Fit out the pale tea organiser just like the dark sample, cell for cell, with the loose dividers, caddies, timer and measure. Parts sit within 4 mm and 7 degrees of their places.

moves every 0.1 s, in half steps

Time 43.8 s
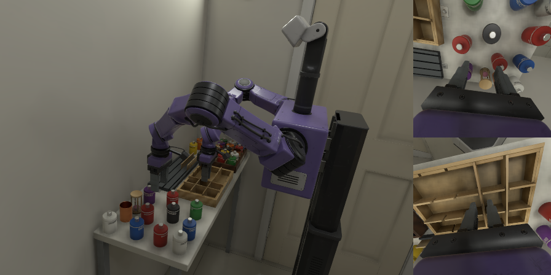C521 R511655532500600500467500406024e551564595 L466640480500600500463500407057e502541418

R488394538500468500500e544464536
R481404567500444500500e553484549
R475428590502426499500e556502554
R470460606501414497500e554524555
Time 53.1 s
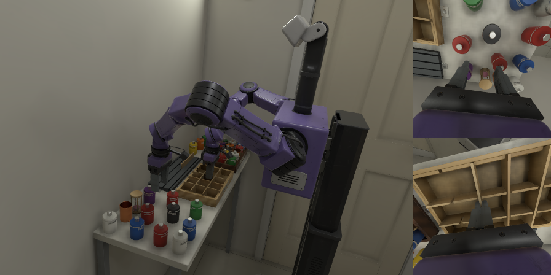C521 R516661544500600500466500406003e559569605 L467640480500600500463500407057e502541418

hold
R500500500
hold
R500482500
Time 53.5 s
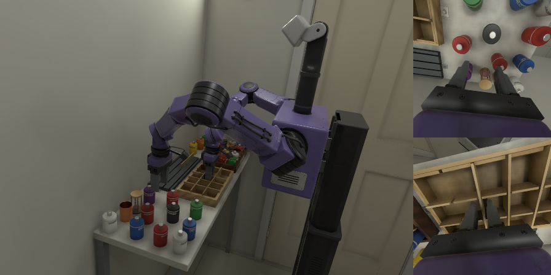C521 R516662544500600500466500406024e559569605 L467640481500600500463500407057e502541418

R500452500
R491422514500486500500e524466510
R475408538500460500500e539468522
R460422565500434500500e542490528
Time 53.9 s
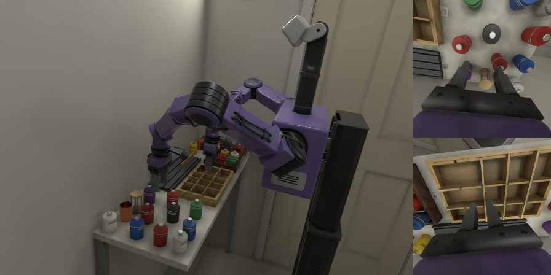C521 R514648547499600500480499402024e563564607 L467640480500600500463500407057e502541418

R448454585502416499500e535510527
R442484595502406499500e524532524
R441500597502402499500e518540520
R439504598500402500500e513542516
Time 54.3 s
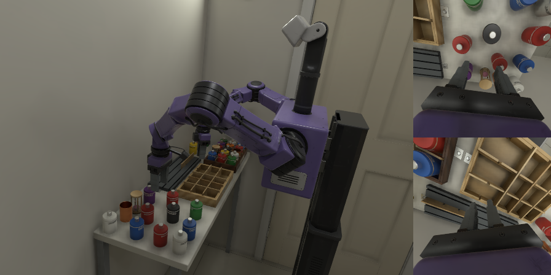C521 R503644564500600499537500407024e569568612 L467640481500600500463500407057e502541418

R441506597500402500500e507536510
R440510595501402502500e500538504
R442520595501402502500e493536499
R448542582503416501500e486542494
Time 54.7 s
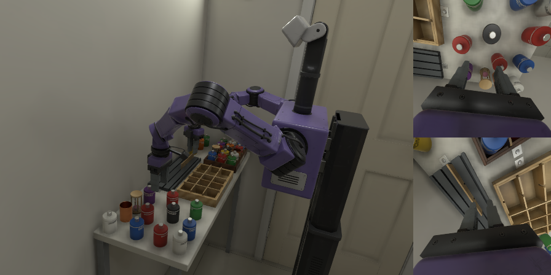C521 R493647581500600499583499445024e569575613 L467640480500600500463500407057e502541418

R460564562503436501500e484546491 Le500500500
R477578537501462502500e486546491
R490576519501482502500e489538492
R497556506e495526496
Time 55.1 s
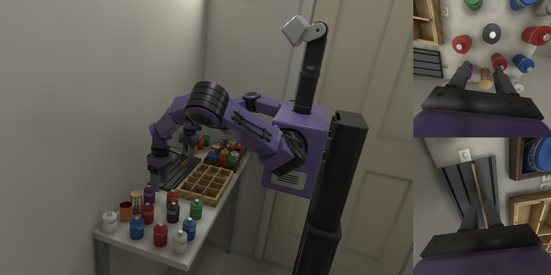C521 R489658588501600499594499465024e566582611 L466640481500600500463500407057e502541418

R499530498
R499510498501500502500
hold
hold
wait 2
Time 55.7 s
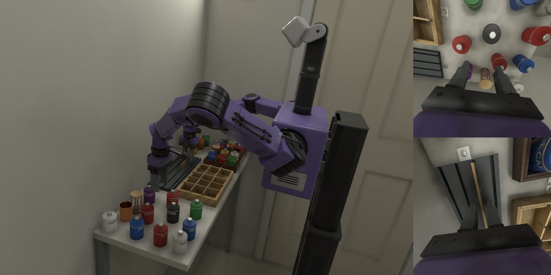C521 R488662588500600500594500466024e566584611 L467640481500600500463500407057e502542418

hold
R500500500500500500476
hold
hold
hold
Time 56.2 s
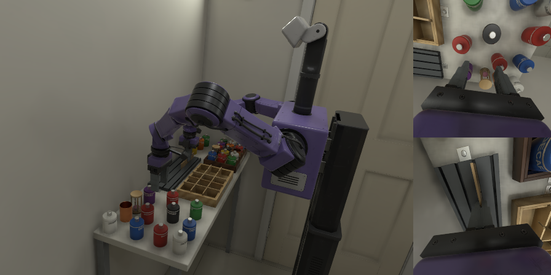C521 R488662588500600500594500466003e566584611 L467640480500600500463500407057e502542418

R502484499
R502456499
R504426495500508500500
R513408486500520500500e517456511
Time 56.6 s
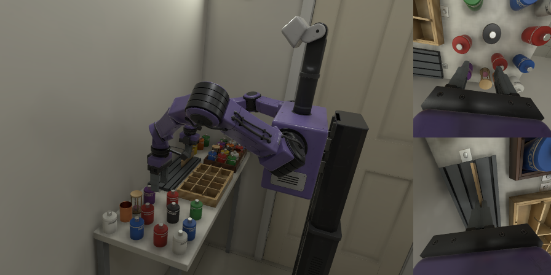C521 R489656588500600500594500465003e567581612 L466640481500600500463500407057e502542418

R520410478500530500500e516458509
R527428474499538498500
R528452472499542498500
R530468471499546498500
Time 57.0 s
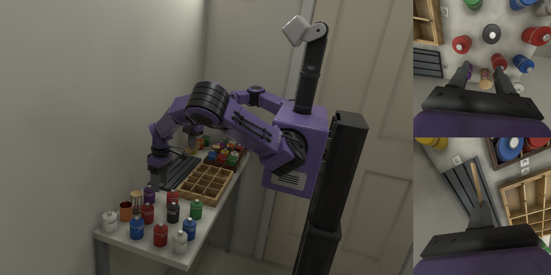C521 R493642583499600500584501446003e570573614 L467640480500600500463500407057e502541418

R529480469499546498500
R529486469499546498500
R529490469500544500500e511484503
R530494471500544500500e508490502
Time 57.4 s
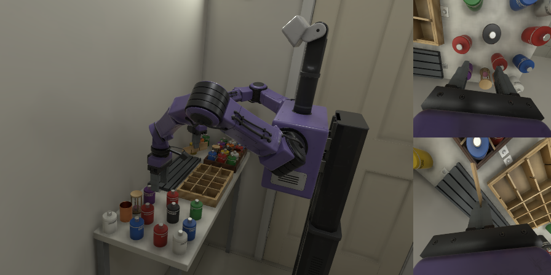C521 R498639578499600500565500424003e572569614 L467640480500600500463500407057e502541418

R530498471500544500500e508490502
R530500471499544498500e508490502
R529502469499544498500
R529504469500544500500
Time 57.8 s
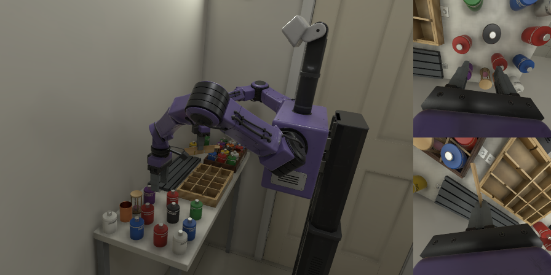C521 R503639572500600500541500409003e574567615 L467640481500600500463500407057e502541418

R529502469500544500500
R530504471500546500500
R530504471500546500500
R530504471500544500500e505492502
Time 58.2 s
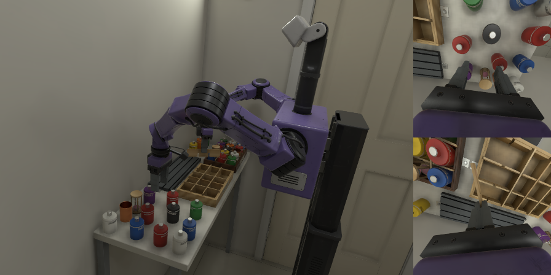C521 R509640567499600501514501401003e575564614 L467640480500600500463500407057e502541418

R529504469500544500500
R529506469497544499500
R530514471497544499500
R530522471500544500500
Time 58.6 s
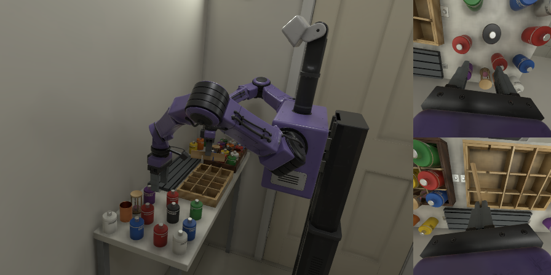C521 R514641561500600500486500401003e575562614 L467640480500600500463500407057e502541418

R525536475500538500500
R519548481500528500500e487516498
R511546487500516500500
R506530494
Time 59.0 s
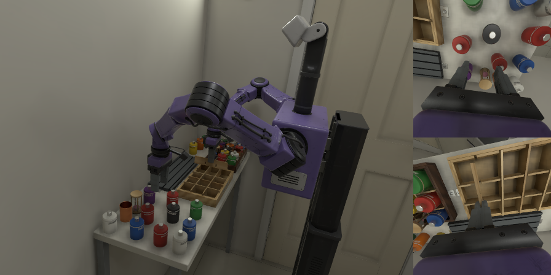C521 R517648558500600500467500406003e573564613 L467640480500600500463500407057e502541418

hold
R500502500498500501500
hold
hold
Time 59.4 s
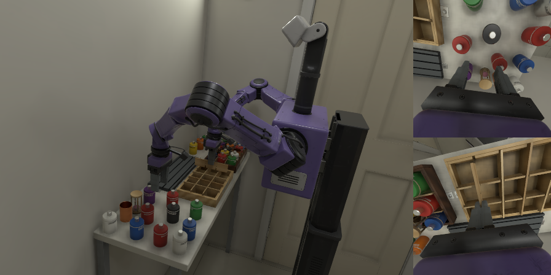C521 R518650557499600500466500406003e573565613 L467640480500600500463500407057e502541418

hold
hold
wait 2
R512510496
R520522491502502499500
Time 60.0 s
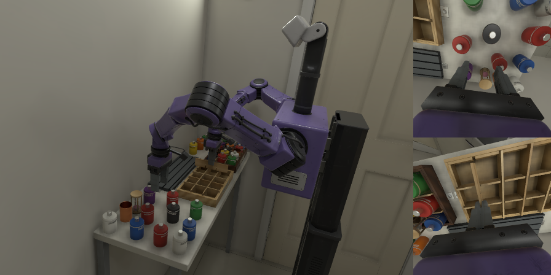C521 R519651557499600500466500406003e573565614 L467640480500600500463500407057e502541418

R519524490
R510518493
R504510498
R502506504
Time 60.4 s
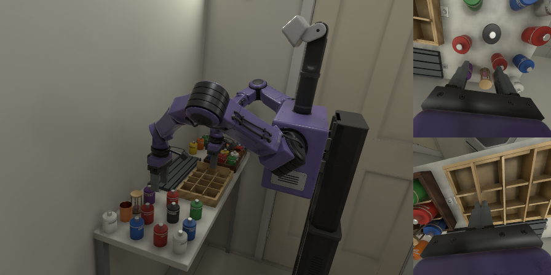C521 R520654556500600501466500406003e572566613 L467640480500600500463500407057e502541418

R502502508
R505502509
R503502505
R504502500
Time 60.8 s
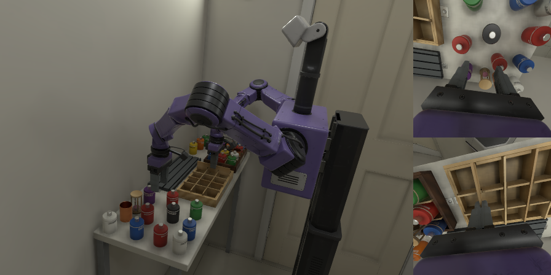C521 R521654557499600500466500406003e573566614 L467640480500600500463500407057e502541418

R504502498
R502500495
R499500494
R497500495
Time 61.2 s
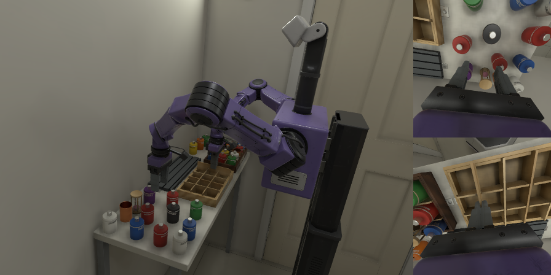C521 R521654556500600501466501406003e572565613 L467640481500600500463500407057e502541418

R497502499
R498502501
R499502503
hold
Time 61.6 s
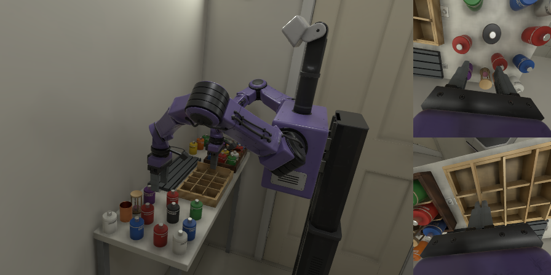C521 R521655556500600501465501406003e572566613 L467640481500600500463500407057e502541418

hold
R500500500
hold
R500502500
R500514500e499514503
R500526500
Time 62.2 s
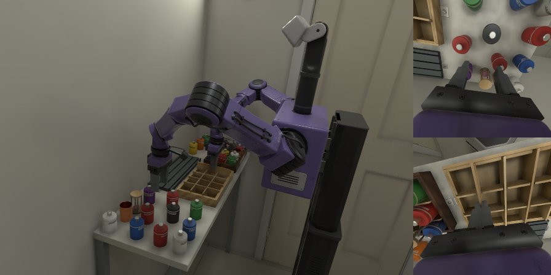C521 R521655556500600501465501406003e572566613 L467640480500600500463500407057e502541418

R500534500
R500534500
R500522500
hold
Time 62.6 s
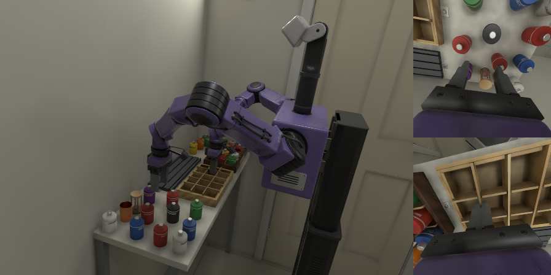C521 R521661556500600501465501406003e570569613 L467640480500600500463500407057e502541418

hold
hold
R500500500500500500521 L488502495499490503500
R500496500 L476506490498480505500
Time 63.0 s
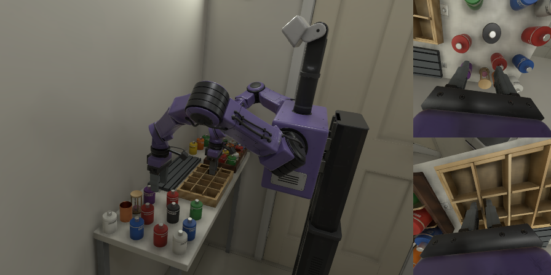C521 R521661556500600501465501406021e570570613 L466640480500600500465500406057e502541418

R499472503 L463508486498468508500
R498442505e519476506 L457510482497462511500
R492414520e537466514 L454510481498460513500
R487404539500500500506e543464513 L455512479498460513500
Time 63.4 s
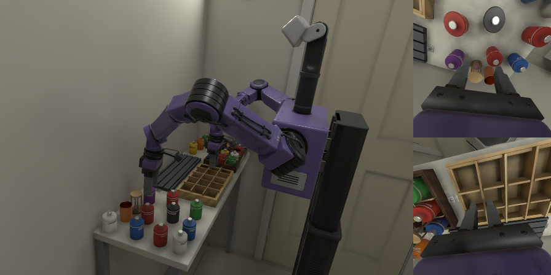C521 R520651559499600501465500406030e574566614 L458642477493600497489496401057e502540421

R477416567e550474517 L453512480499458514500
R468438589499500498500e548488518 L453512480499458514500
R462468607e538506516 L452510482499458514500
R458490613e527514513 L452510482499460514500
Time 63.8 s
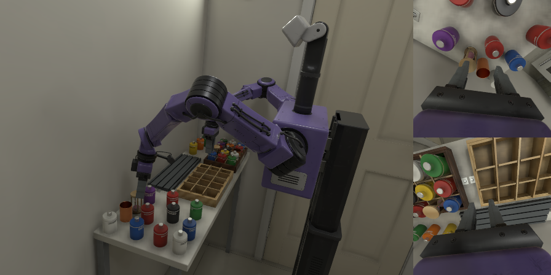C521 R514640575500600500465500406030e582563617 L449644473486599493516496401057e501539426

R457508616e516518509 L452512482501460515500
R457512616e508520507 L454510481501460515500
R457514616 L462508484503466514500
R457516616 L470506486501476511500
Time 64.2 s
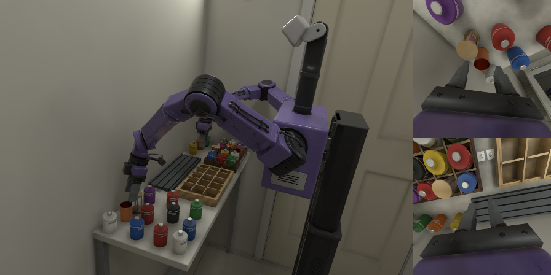C521 R506642595500600499465500406030e584566619 L441646470479597490539499408057e500540431

R458516617 L485504492501486506500
R457516616
R457514616e474524494
R459514610
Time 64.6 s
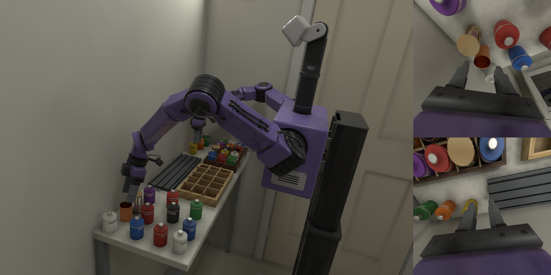C521 R499645616501600499465500406030e581569618 L440646470478597490542500409057e500540432

R466514593 L500500500
R474510570
R485506540
hold
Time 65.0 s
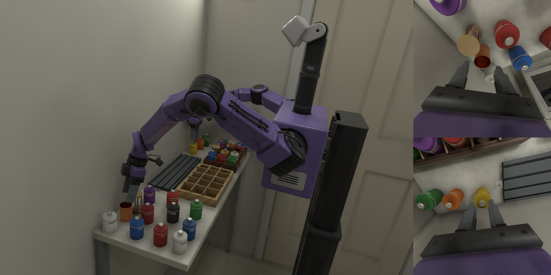C521 R495647628501600499465500406030e575573616 L440646470478597490542500409057e500540432

R497500504
hold
hold
L496522497
L491544496e482528505
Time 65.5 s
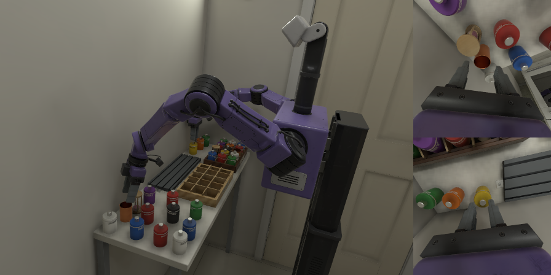C521 R494647628500600500465500406030e575573616 L440647470478597490542500409057e500540432

L490558494e477538508
L490554494
L493536495
hold
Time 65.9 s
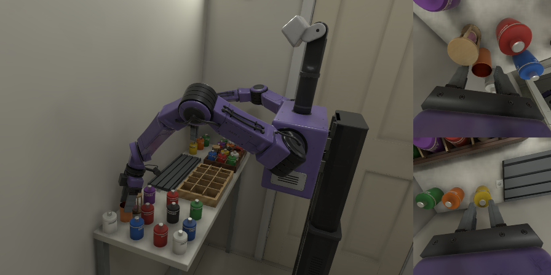C521 R494647628500600500465500406030e575573616 L438657469479597490542500409057e496546434

hold
hold
L500500500500500500479
hold
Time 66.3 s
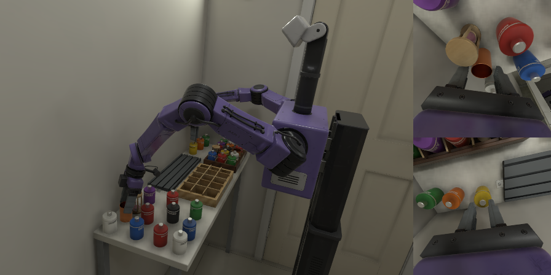C521 R494647628500600500465500406030e575573616 L438657468478597490542500409055e496547434

hold
hold
hold
Le496510480
L501500502500500500490e493522461
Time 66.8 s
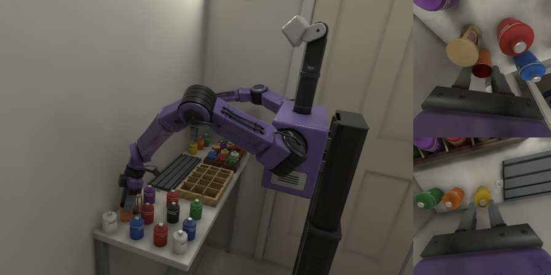C521 R494647628500600500465500406030e575573616 L438657469478597489542500409044e496547433

Le491532448
L499490498e494524455
L499464498
L500432500
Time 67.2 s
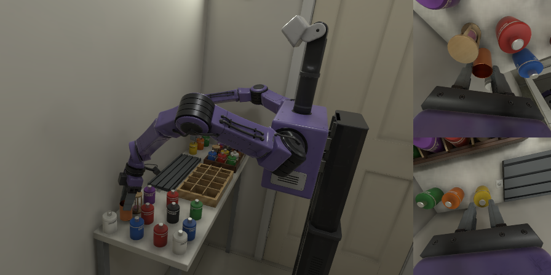C521 R494647628500600500465500406030e575572616 L438654468478597490542500409044e495551425

L501404502
L503390501500500500500e532452474
L506384503e534452475
L517390511e534454482
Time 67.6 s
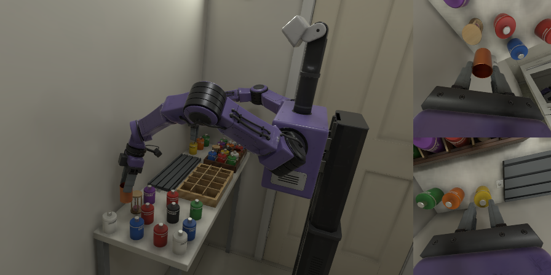C521 R494647628500600500465500406030e575573616 L438634469478597490542501409044e500542421

L545414533e533452498
L571444553e530454514
L593480568e526458532
L603504574e521464543
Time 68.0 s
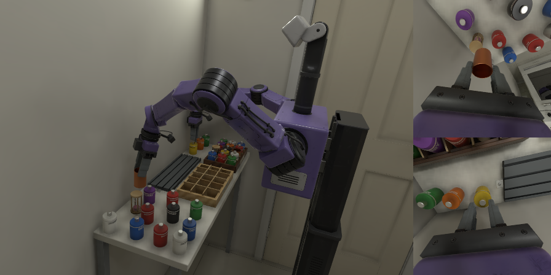C521 R494647628500600500465500406030e575573616 L451625478478597490542500409044e506534422

L606518575e517470552
L606520575e515474558
L606520575e517476561
L606520575e518478568
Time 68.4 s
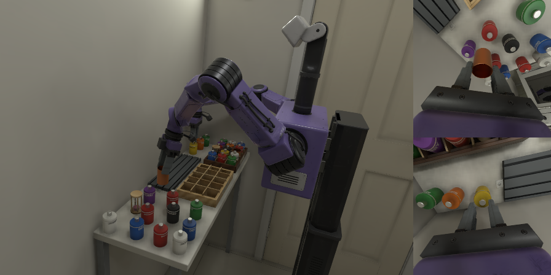C521 R494647628500600500465500406030e575573616 L470629492478597489542500409044e509529432

L607520577e521482573
L607518577e523484576
L607520577e525490577
L604520576e527492581
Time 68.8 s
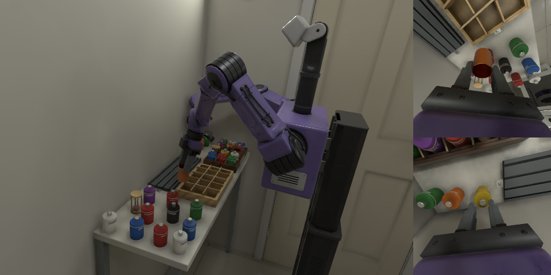C521 R494647628500600500465500406030e575573616 L489632506478597489542500409044e513525446

L606520575e530498582
L604518576e534500581
L606520575e537506582
L604520576e541510580
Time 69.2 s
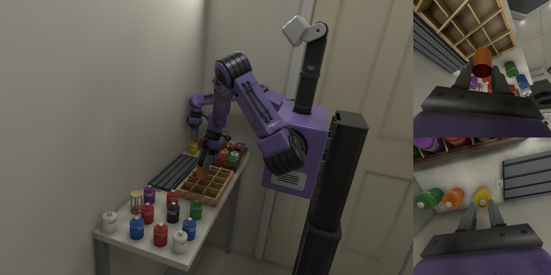C521 R494647628500600500465500406030e575573616 L508636520478597489543500409044e520525462

L604520576e542516579
L596520569e528526569
L576526553e508534553
L548530535e492534536
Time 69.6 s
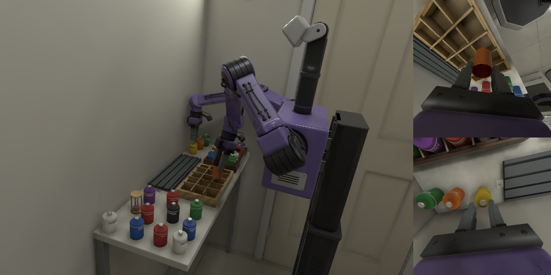C521 R494647629500600500465500406030e575573616 L524640531478597489542500409044e525530475

R499500498500498500500 L523522517e490524519
hold
hold
hold
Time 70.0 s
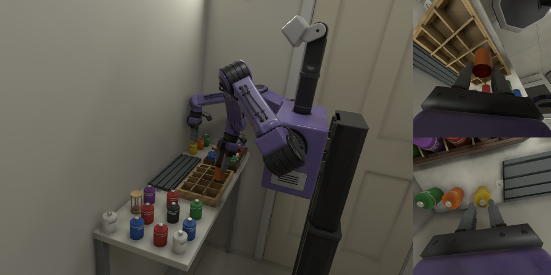C521 R494647628500600500466500406030e575573616 L526642533478597490542500409044e524533478

hold
hold
hold
L500526500e488518511
L500552500e476538519
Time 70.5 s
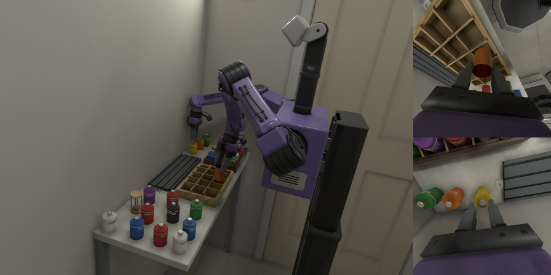C521 R494647628500600500466500406030e575573616 L526645533478597490542500409044e523533478

L499568498e468554524
L499564498e469554519
L500542500e479536511
L502520499e489518506
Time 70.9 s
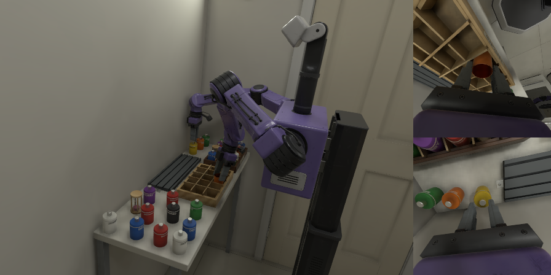C521 R494647628500600500466500406030e575573616 L526655533478597489542500409044e518542482

hold
hold
hold
L500500500500500500514
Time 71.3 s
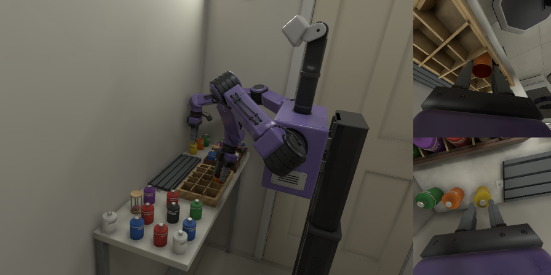C521 R494647628500600500466500406030e575573616 L526655532478597490542500409044e518543482

hold
hold
hold
L499494498
L496468497
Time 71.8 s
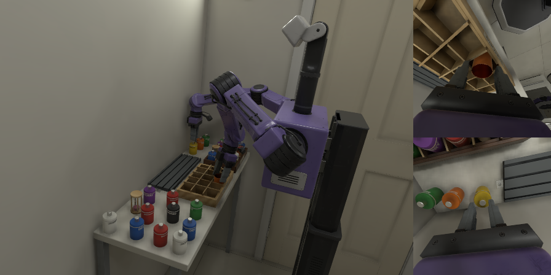C521 R494647628500600500466500406030e575573616 L526655532478597490542500409058e518543482

L490436494500502500500
L473412483500508496500e479458434
L449406468499514494500e461462410
L421430449498522492500e444480394
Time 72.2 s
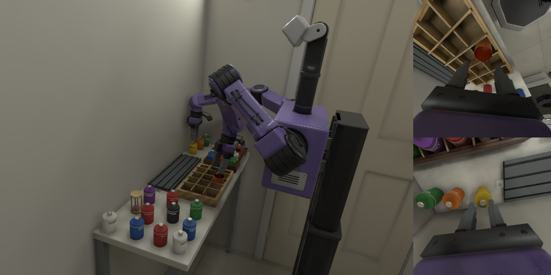C521 R495647628500600500466500406030e575573616 L522641530479597491538500408058e515536471

L401460437497526490500e439500390
L390490429496528488500e435520390
L387504429496530488500e438534392
L389512428499530489500e446540395
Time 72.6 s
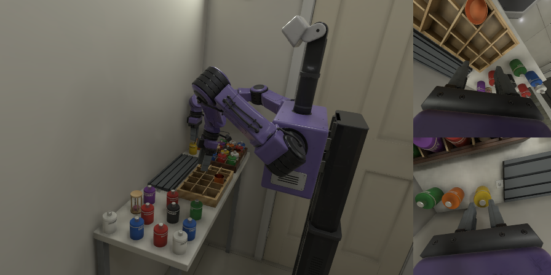C521 R494647628500600500466500406030e575573616 L503637518485599493522496402058e503538451

L389514428500530491500e456544396
L386514427500530491500e464548403
L387514429500530491500e473550410
L387514429500530491500e480550420
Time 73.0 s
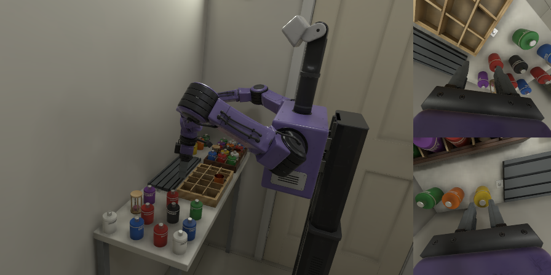C521 R494647628500600500466500406030e575573616 L483639505490599496502496400058e496547433

L389514428500532491500e487550428
L389512428502532490500e489550438
L390512429502532492500e492548447
L388512430502530492500e492550459
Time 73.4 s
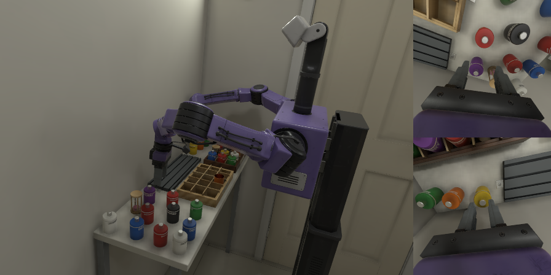C521 R494647628500600500466500406030e575573616 L463642493496600498482498402058e494556421

L394514432502530492500
L414522444502524495500
R500500500 L441528461501516497500
L470522482500508500500
